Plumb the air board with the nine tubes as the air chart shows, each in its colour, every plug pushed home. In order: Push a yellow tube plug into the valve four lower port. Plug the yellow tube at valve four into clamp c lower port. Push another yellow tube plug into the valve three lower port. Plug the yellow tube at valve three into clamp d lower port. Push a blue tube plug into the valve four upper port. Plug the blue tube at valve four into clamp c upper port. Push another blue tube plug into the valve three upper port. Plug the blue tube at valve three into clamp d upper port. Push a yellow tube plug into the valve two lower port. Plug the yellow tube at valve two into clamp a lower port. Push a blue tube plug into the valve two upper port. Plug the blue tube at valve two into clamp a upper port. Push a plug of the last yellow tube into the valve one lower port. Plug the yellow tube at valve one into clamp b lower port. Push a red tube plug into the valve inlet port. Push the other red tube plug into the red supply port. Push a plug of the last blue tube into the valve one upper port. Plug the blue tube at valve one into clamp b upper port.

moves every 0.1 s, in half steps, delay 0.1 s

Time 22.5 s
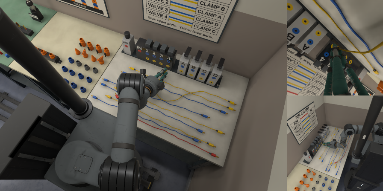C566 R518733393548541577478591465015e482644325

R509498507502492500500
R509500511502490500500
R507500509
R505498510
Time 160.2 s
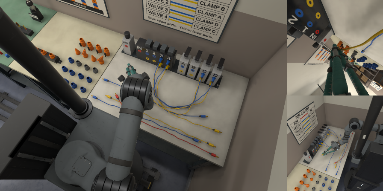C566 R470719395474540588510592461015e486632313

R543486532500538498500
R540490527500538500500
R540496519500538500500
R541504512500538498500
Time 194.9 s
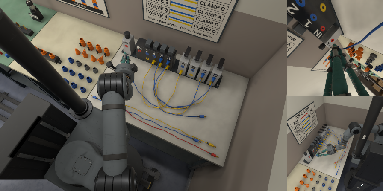C566 R465714409497539592500592461015e469631318

R566490500500538498500
R570498492500538498500
R575502483500538500500
R578506473500536500500
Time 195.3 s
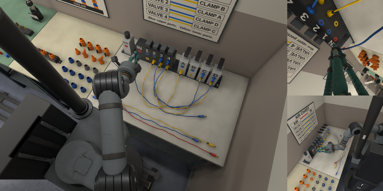C566 R479712408522539589489592462015e466629318

R578512469500536498500
R565524468500534498500e494516523
R550534474498528500500
R532538493498520498500
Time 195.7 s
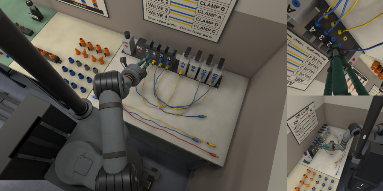C566 R494716402543540581480592465015e466631319

R517532509500510498500
R505518510500504500500
hold
hold
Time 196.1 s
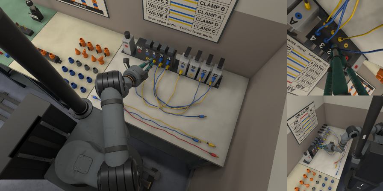C566 R498721403550540577478592466015e465637323

hold
hold
hold
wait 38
R504498504502496500500
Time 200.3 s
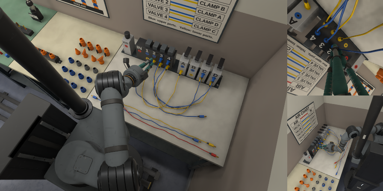C566 R498721403549540577478592466015e465637323

R507496509502492498500
R509498511500492500500
R509498511500496500500
R507498511
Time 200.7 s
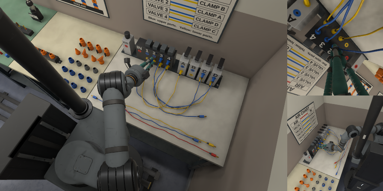C566 R499721405546539579480592466015e468637323

R505500512
R505500514
R507500513
R511498515500500500500
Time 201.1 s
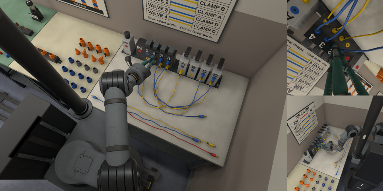C566 R500720407546539580480592466015e469638324

R512498517
R512498517
R514498519
R514498519
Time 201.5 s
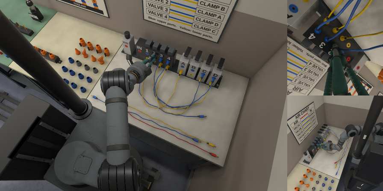C566 R501720409545540579480591465015e470638325

hold
R507498509
R504498504
R502500500
